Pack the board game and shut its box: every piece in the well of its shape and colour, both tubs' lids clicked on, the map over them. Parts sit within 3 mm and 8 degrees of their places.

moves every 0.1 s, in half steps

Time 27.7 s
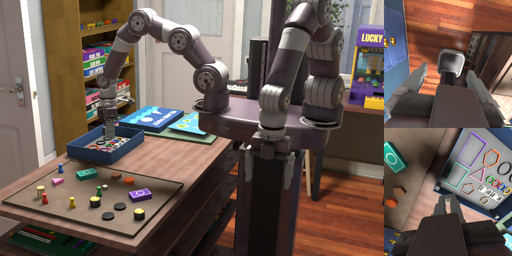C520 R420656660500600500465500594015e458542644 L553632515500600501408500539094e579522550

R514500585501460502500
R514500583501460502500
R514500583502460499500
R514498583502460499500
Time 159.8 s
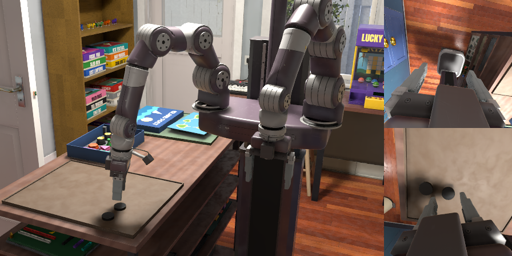C520 R443668561489599501501500600055e473549581 L553632515500600501408500539094e580523551

R500514500
R501530502
R501538502
R503538501
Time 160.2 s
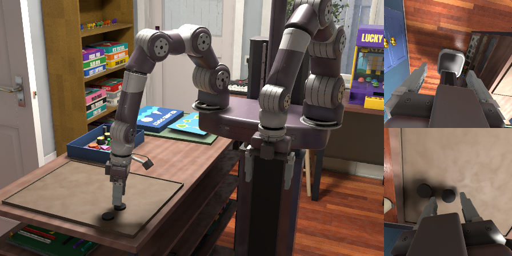C520 R443673561489599501501500600055e471553580 L553632515500600501408500539094e580523551

R503532501
R503522501498500501500
R503512501
R503506501
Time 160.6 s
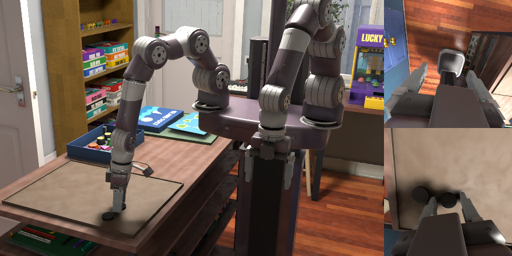C520 R443679561489599500502500600055e470558579 L553632515500600501408500539094e580523551

hold
hold
R501498502500500500460
R501498502500500500460
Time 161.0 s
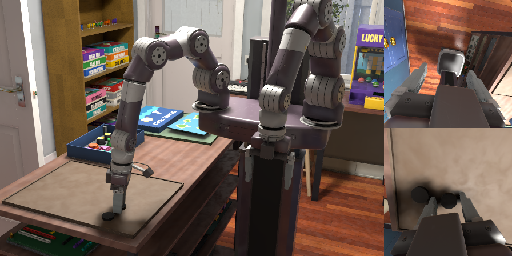C520 R443679561489599500501500600044e470558579 L553632515500600501408500539094e580523551

R503498501500500500460
R503498501500500500490
R503498501500500500490
R501498502500500500490
hold
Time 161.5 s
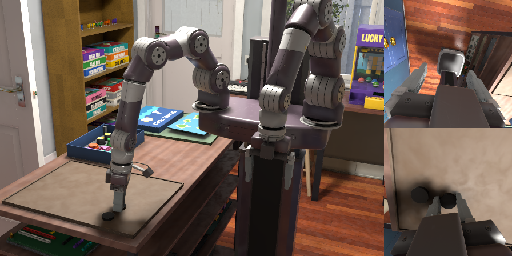C520 R443679561489599500501500600038e469558579 L553632515500600501408500539094e580523551

hold
R503498501
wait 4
R503498503
hold
hold
hold
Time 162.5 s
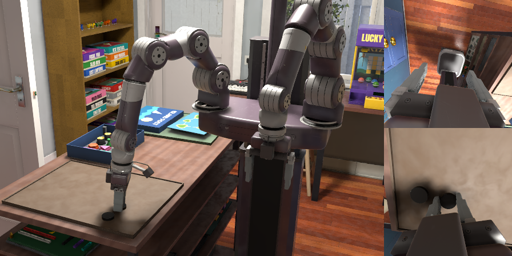C520 R443679561489599500501500600038e470558579 L553632515500600501408500539094e580523551

R503474501
R501446502
R498418512
R493406531500502500500
